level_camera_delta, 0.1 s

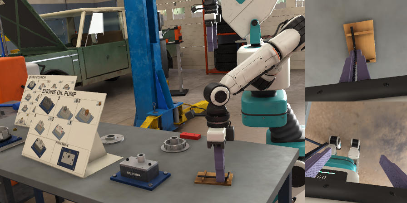R 289 152 1645, 0 100 0, 32 0 95, 128. L 161 474 902, 0 100 0, 31 0 95, 5. Base. Camera 493, -2 24 97, 100 10 0

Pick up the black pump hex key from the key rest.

L492475503500500500495 B500500500
